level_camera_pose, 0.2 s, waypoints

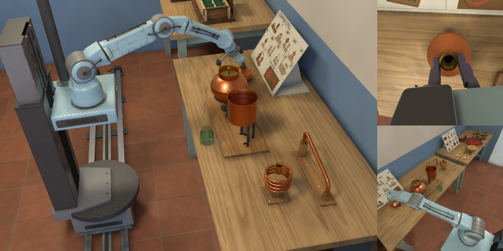R 210 1102 1887, 46 86 21, 41 0 -91, 29. Base. Camera 1176, -3 62 78, 100 6 0
R553775722546586521541500409029 B500500500

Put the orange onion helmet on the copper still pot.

R553771721546586521541501409020
